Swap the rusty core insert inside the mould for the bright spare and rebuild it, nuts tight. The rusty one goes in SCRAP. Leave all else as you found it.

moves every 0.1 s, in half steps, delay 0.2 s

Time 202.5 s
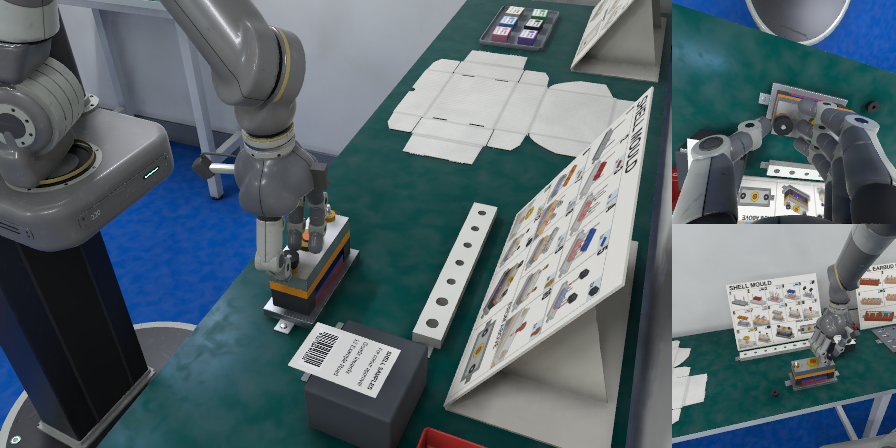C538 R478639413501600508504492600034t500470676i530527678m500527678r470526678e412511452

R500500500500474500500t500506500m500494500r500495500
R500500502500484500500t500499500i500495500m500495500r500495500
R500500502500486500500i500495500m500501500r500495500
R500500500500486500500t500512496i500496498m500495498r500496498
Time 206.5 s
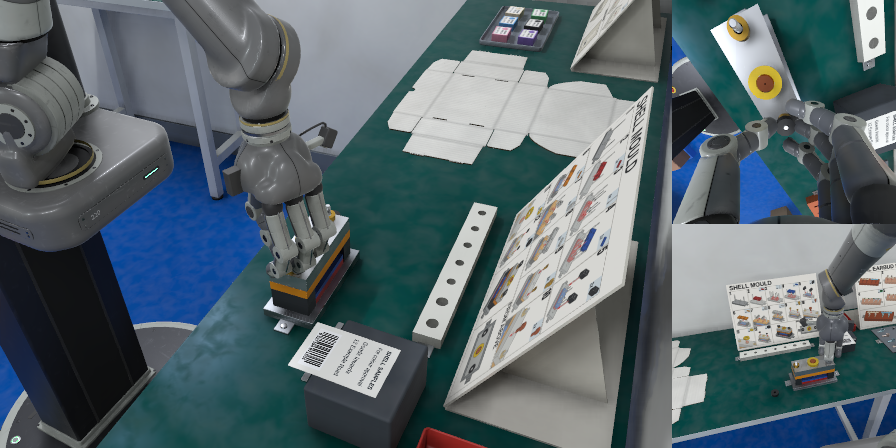C538 R478639413504600493549492413021t500479675i530511675m500524679r470510675e406510455

R502500496498596500500
R502500496498600500500
R500500494500602500500t500517493i500498500m500481494r500498500
R500500494500604500500
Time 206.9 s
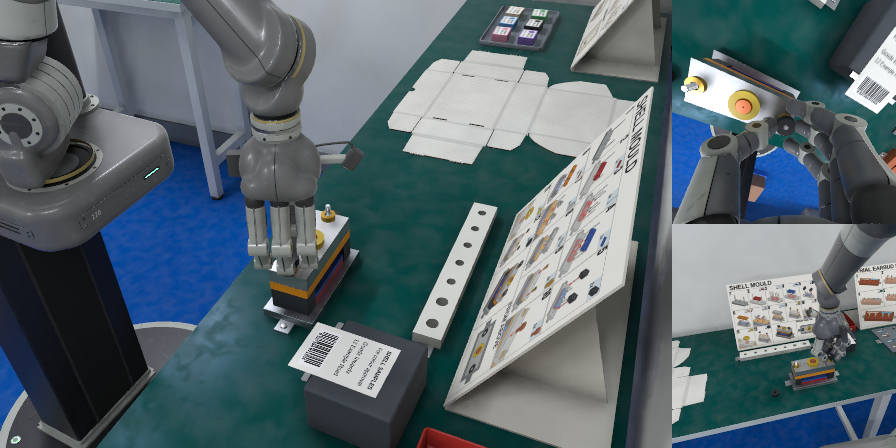C538 R479639413498600492479492402021t500479675i530511675m500524679r470511675e411511457

R498500496498608500500
R498500496498612500500t500516494i500500501m500482494r500501500
R496502496500614500500t500515494i500501500m500483494
R496500496500616500500t500513495i500502500
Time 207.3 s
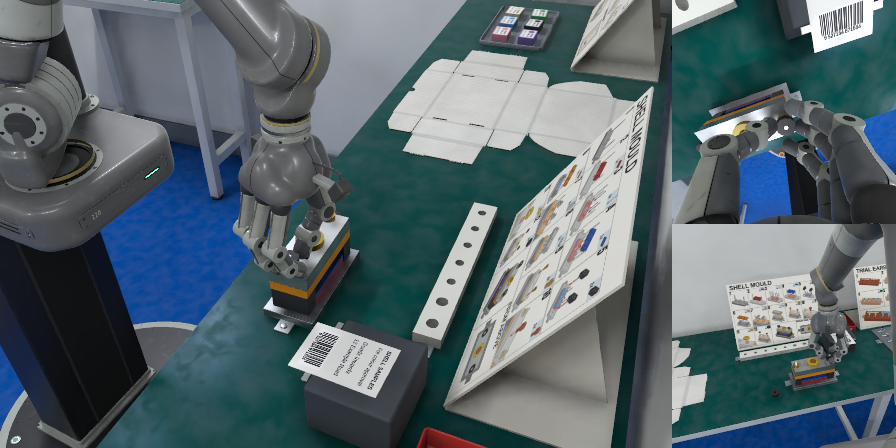C538 R479639413493600496415492448021t500479675i530510675m500524679r470509675e415512458

R494500498500618502500m500484495r500501501
R494502498500618502500e521508517
R494502500500616500500t500515494
R494500502500612500500
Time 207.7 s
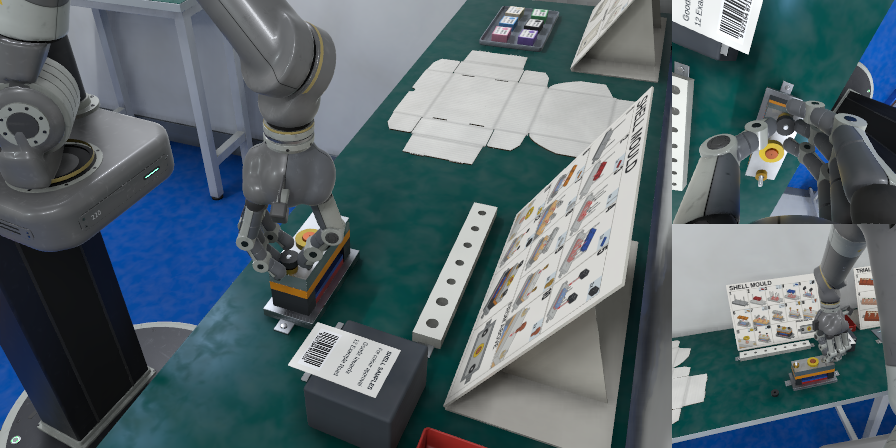C538 R479639412492600503406492533021t500479676i530511675m500523679r470511676e420514461

R494500502502590500500e511504518
R496502504502562502500e525512537
R496502504500548502500e540524563
R496502504500546500500e548534577
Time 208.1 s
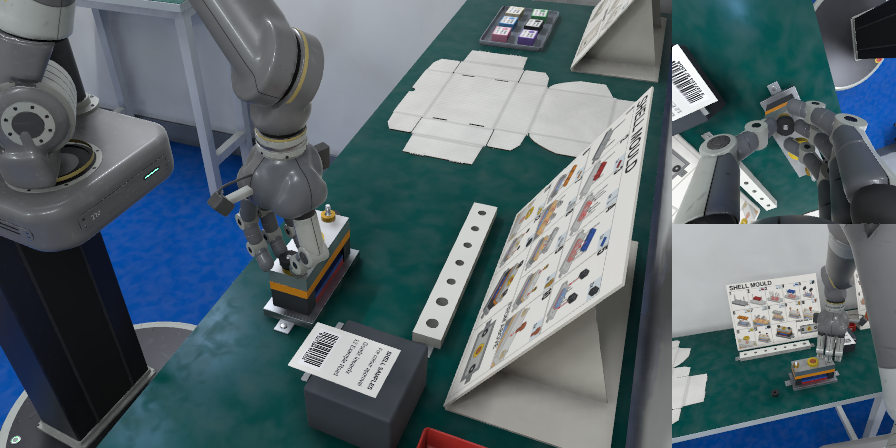C538 R479639412496600507447492584021t500479676i530512675m500523679r470511676e424516466

R496502506500544500500e554542580
R496502506500544502500e558554578
R498500506500546502500e562564578
R498500504500546500500e564576576
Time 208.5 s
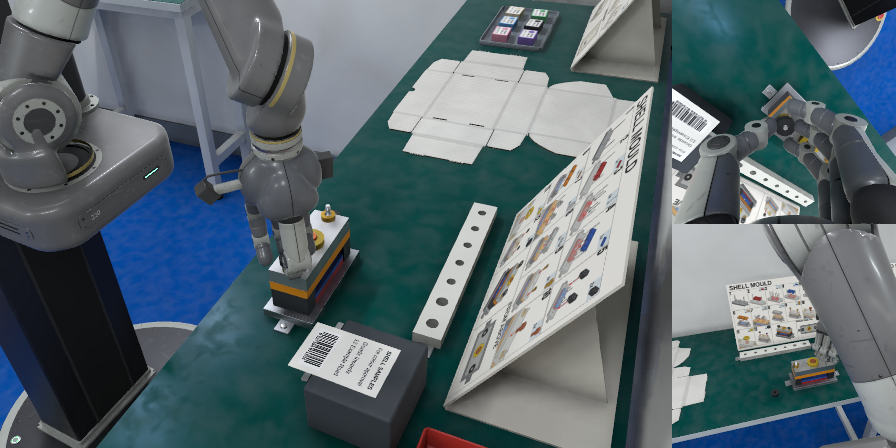C538 R478639412498600508478492597021t500479676i530512675m500523679r470511676e435525482

R498502504502546500500e566588572
R498500506502546500500t500516494i500499500m500484494r500499499e568600564
R500500506500536500500e551582546
R502502504500518500500
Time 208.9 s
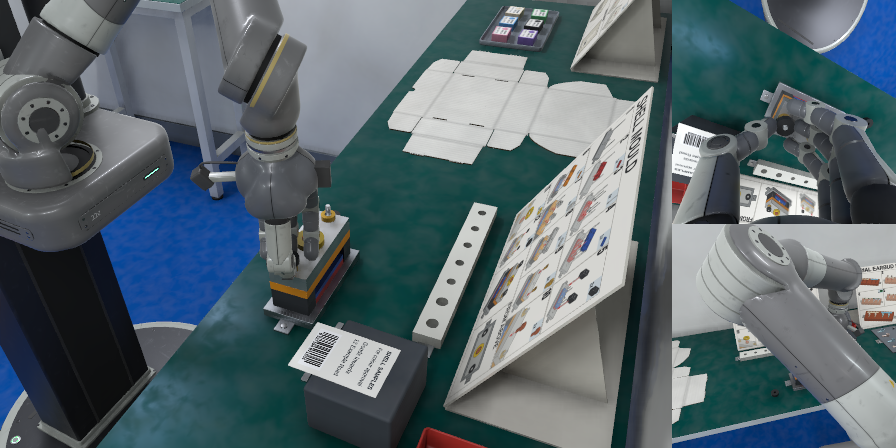C538 R478639412501600508512492599021t500479676i530511675m500523679r470511676e450543498

R500500504
hold
hold
Rt500508497m500492497
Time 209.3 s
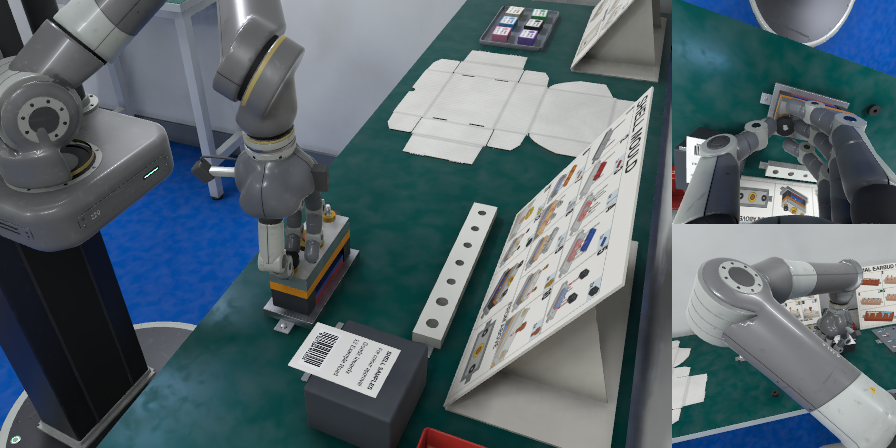C538 R478639412501600507519492598021t500479676i530511675m500523678r470510675e452548500

Rt500501500m500500501
Rt500499500i500502500m500501500r500502500
Rt500498500i500503500m500503500r500503500
Rt500497499i500505500m500504499r500505500
Rt500496499i500509501r500509501
Ri500510502m500500499r500510502
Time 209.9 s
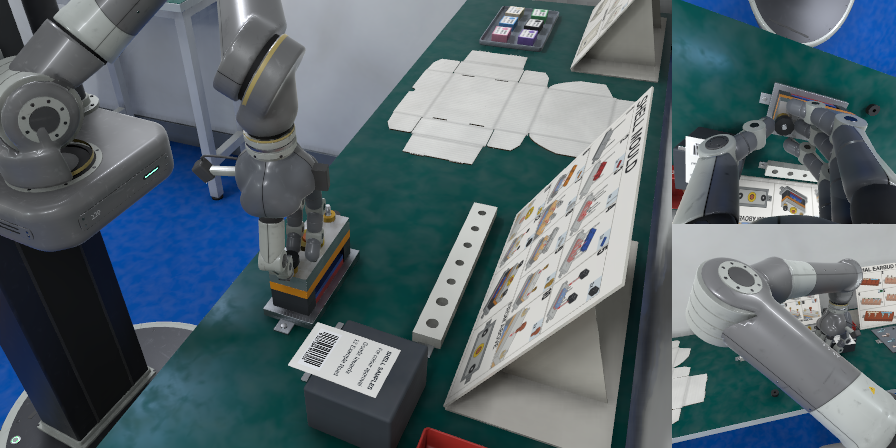C538 R478639412501600508519492598027t500475676i530513675m500525679r470512675e452548500

R500500500t500497500i500508502m500499500r500509502
R500500500500476500500t500499500i500505502r500506502
R500500500500434500500i500503501
R500500500500406500500t500501500i500502501m500499500r500502501
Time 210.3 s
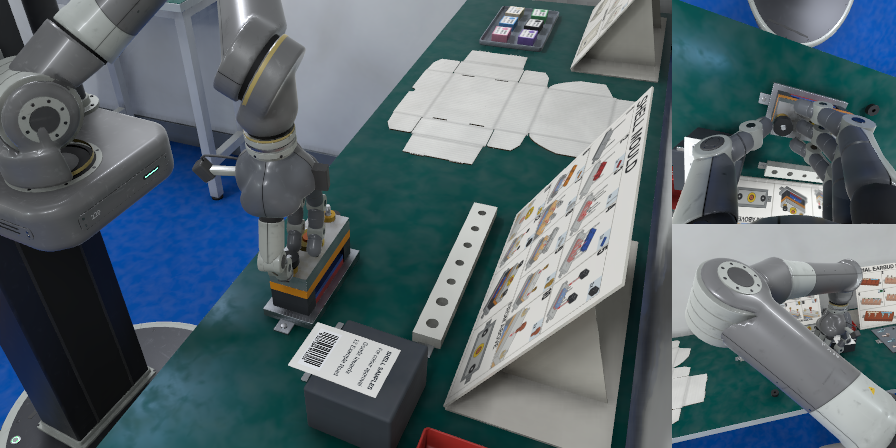C538 R478639413501600508517492598032t500471676i530523677m500526678r470522677e452547500

R502500498500398500500
R502498500500396500500
R502498502500396500500r500502501
R500500502500420500500t500504500i500495500m500495500r500497501
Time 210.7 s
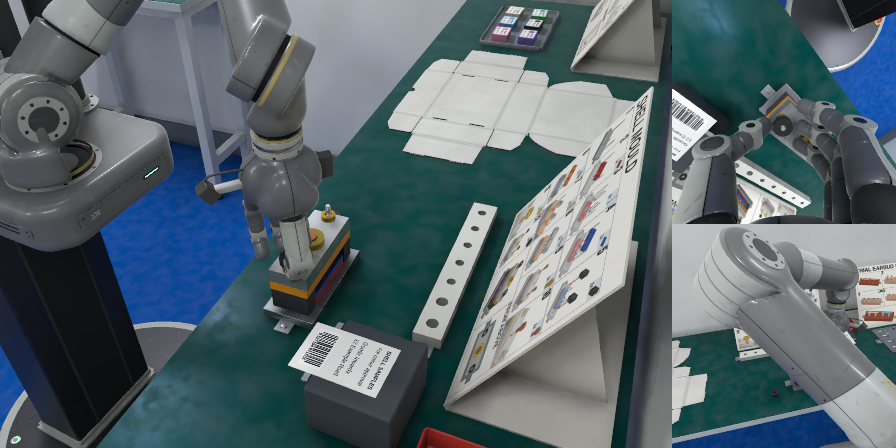C538 R478639412496600507449492586030t500472676i530525678m500526678r470523677e444535492

R500500500500464500500
R500500500500492500500t500504500i500495500m500495500r500495500
Rt500500501i500499500m500499500r500499500
Rt500514495i500494497m500492497r500493497
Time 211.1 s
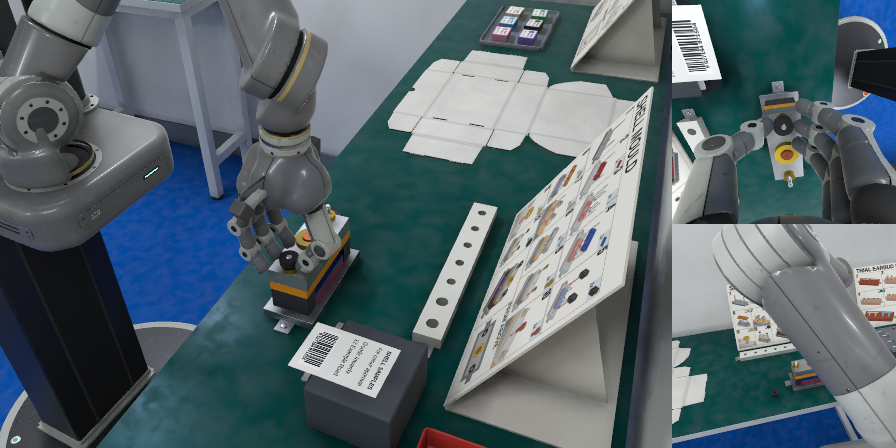C538 R478639413493600505416491553025t500474676i530521678m500523678r470521678e440530489

Rt500529487i500486494m500484494r500486494
Rt500538479i500481492m500478491r500481492
Rm500477491
R494498504500524500500t500534481i500491497m500473490r500491497
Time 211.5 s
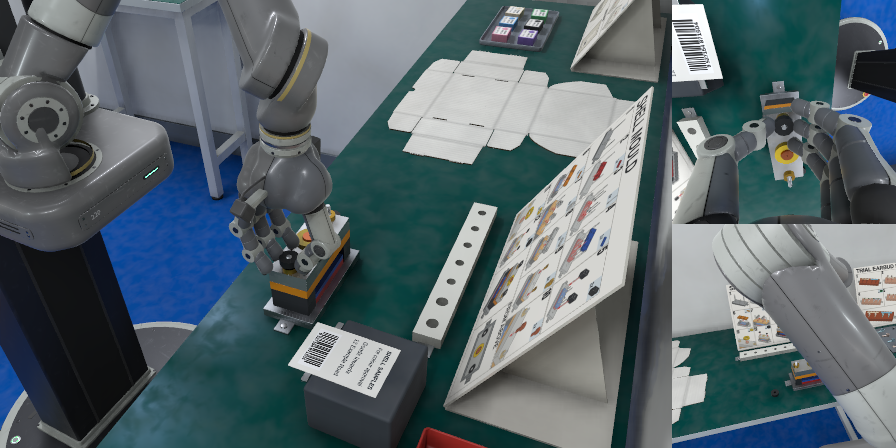C538 R479639412493600504416492554021t500478675i530511674m500523678r470511674e440530488

R492498504500566500500t500531484i500497500r500497500e519524521
R492498504500596500500t500529485i500500501m500473490r500500501
R492498504500606500500t500527487i500502502m500474491r500502502
R492498506500608500500t500524489i500504502m500475491r500503502
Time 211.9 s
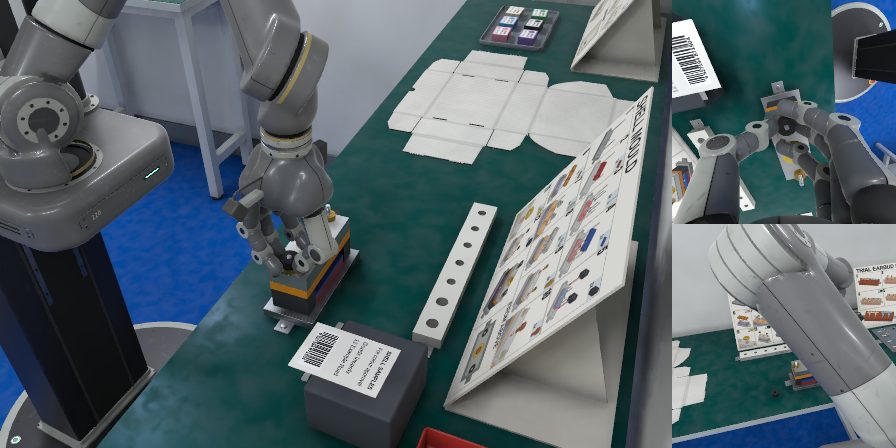C538 R479639412495600506437492578020t500481674i530500670m500524679r470500671e445536492

R494498508500606500500t500522491i500504502m500477492r500504502
R496498508500582500500t500520491i500504501m500478492r500504501e523546529
R498498508502540498500t500519492i500503501m500479493r500504501e508518512
Rt500518492i500503501m500480493e502504504
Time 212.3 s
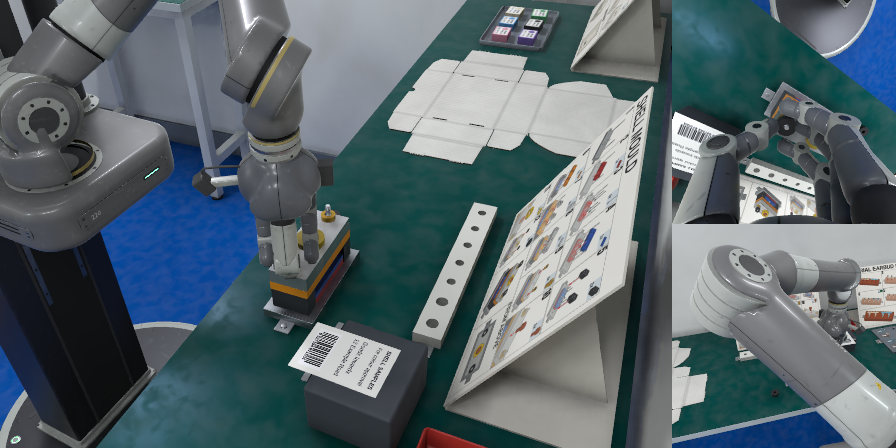C538 R478639412500600507510493599020t500480674i530504672m500524679r470503673e452548500

Rt500518493r500502501
hold
Rt500510496m500490497
Rt500501500i500499500m500501500r500499500
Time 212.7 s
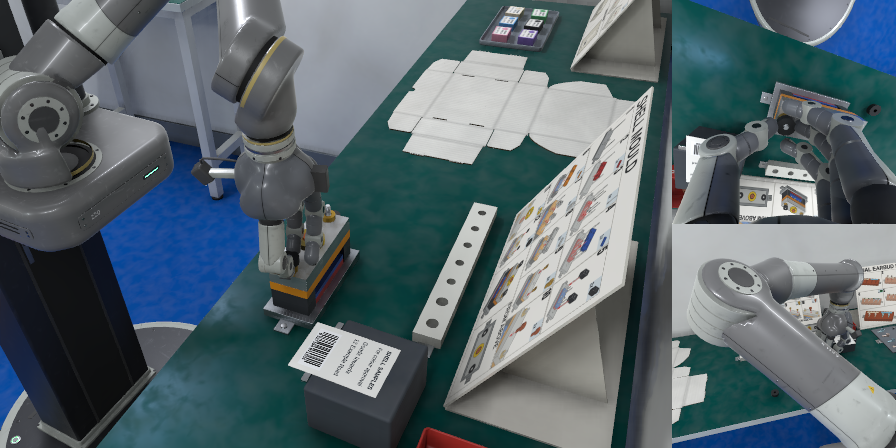C538 R478639412502600508519492598021t500479675i530507673m500524679r470506674e453549500

Rt500499500i500501500m500502500r500501500
Rt500499500i500502500m500503500r500503500
Rt500498499i500504500m500504500r500504500
Rt500495500i500513502m500506500r500513502
Rt500493500i500515503m500502500r500515503
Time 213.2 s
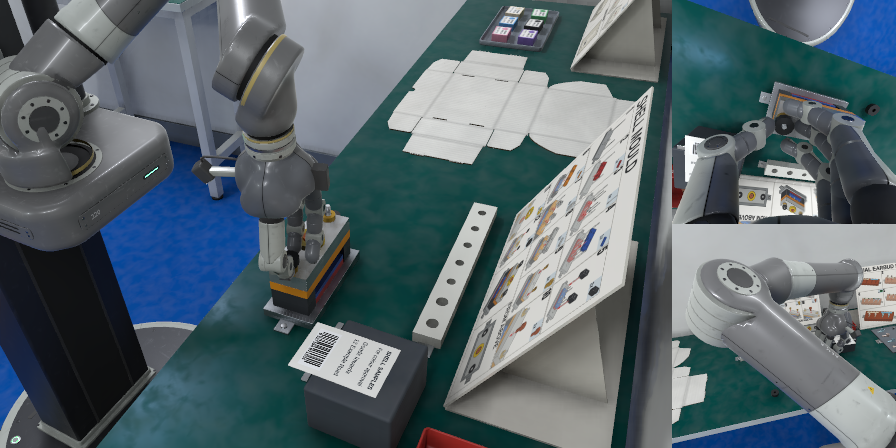C538 R478639412502600508519492598027t500475676i530508673m500526679r470508674e453549500

Rt500493500i500514503r500514503
Rt500497500i500509502m500498499r500509502
Rt500501500r500505501
R500490498500496500500i500503501r500503501
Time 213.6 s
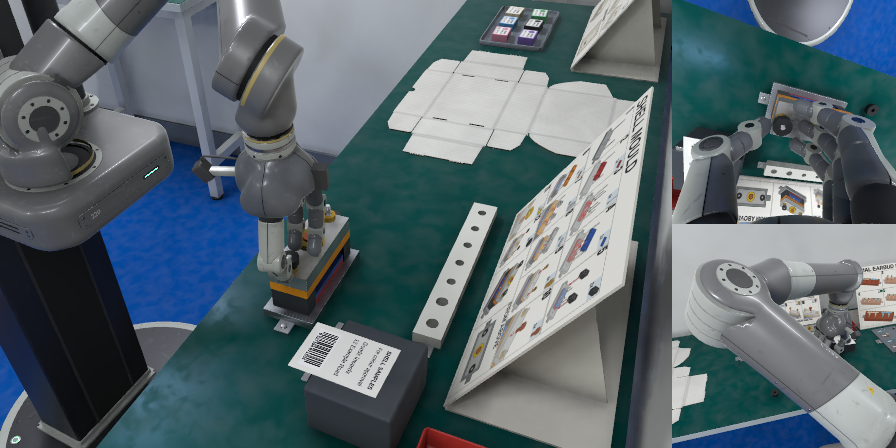C538 R478639413502600508519492598037t500469676i530523676m500529679r470523677e453549500

R500470498500488500500i500502501e496500504
R500460504500464500500t500498500i500504501m500503500r500504500e486486504
R504468516500430502500e462454495
R507478528500408502500r500503500
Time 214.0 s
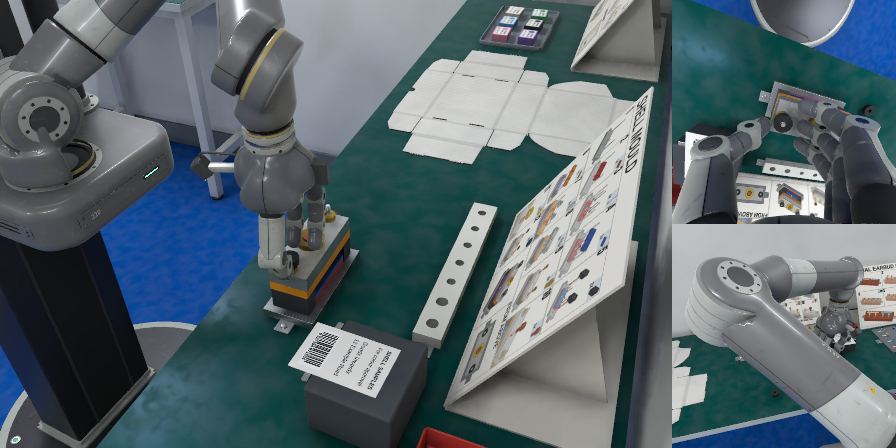C538 R478635412501600508512492599034t500470676i530527678m500528678r470527678e451547501

R509490538500404500500
R511498548500402500500
R513500550500402500500e440450494
R511500548500402500500e438450488
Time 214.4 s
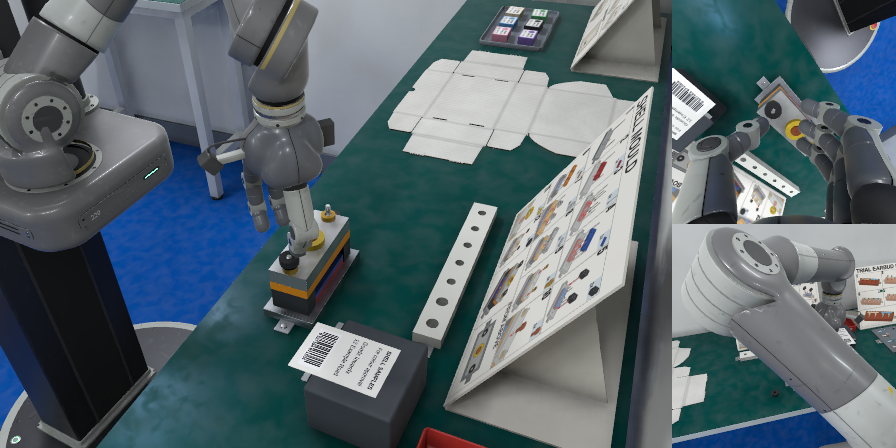C538 R480631419496600507446492584039t500468676i530530678m500530678r470530678e439535500

R511500548500402500500
R511500550500402500500
R511498550500404500500
R510498550500404500500
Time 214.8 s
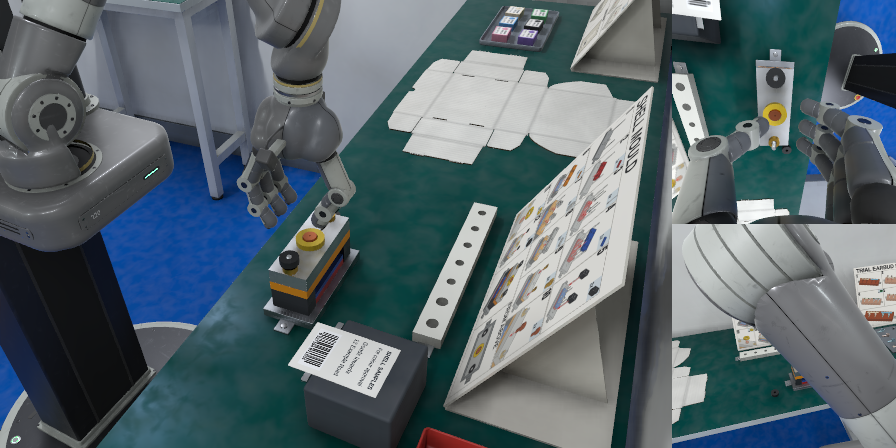C538 R483631430492600502403492523040t500468676i530530678m500531678r470530678e425525497

R510500550500404500500
R510500550500404500500
R511500548502402500500
R511500548502402500500
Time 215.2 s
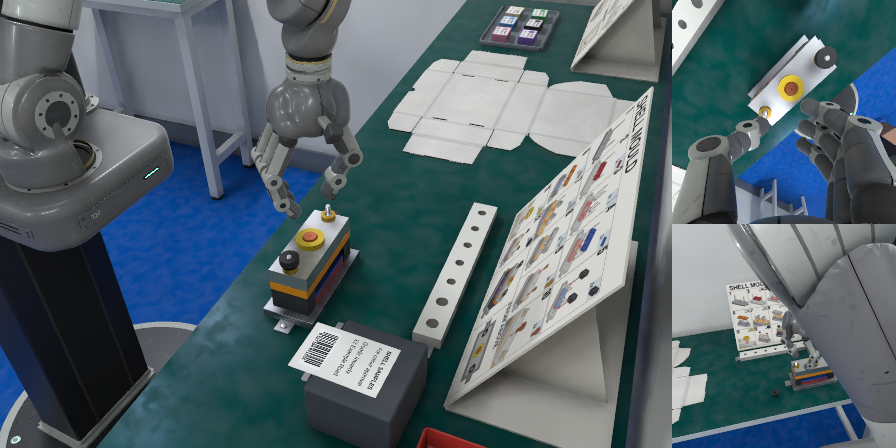C538 R485631441493600495414492450040t500468676i530530678m500531678r470530678e414517491

R509500548500404500500
R509500548500404500500
R509500548500402500500
R509500546502404500500
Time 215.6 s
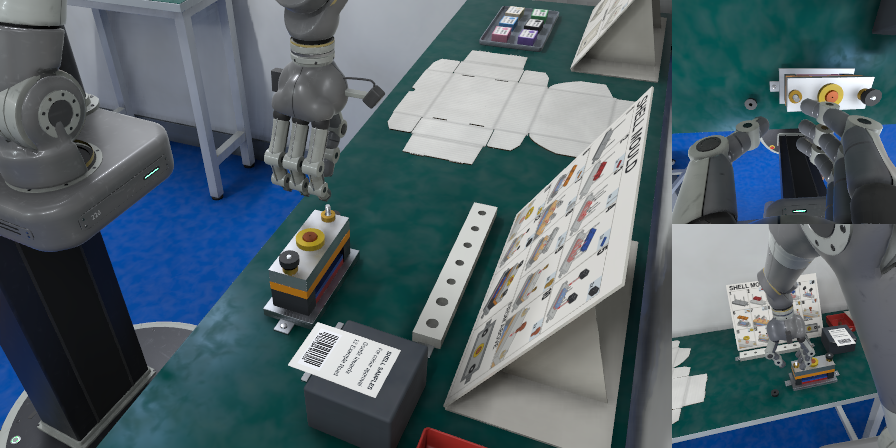C538 R488631452497600492472491404040t500468676i530530678m500531678r470530678e407512482

R509500546502404500500
R509510542500402500500
R507528534500402500500
R505552522502412500500
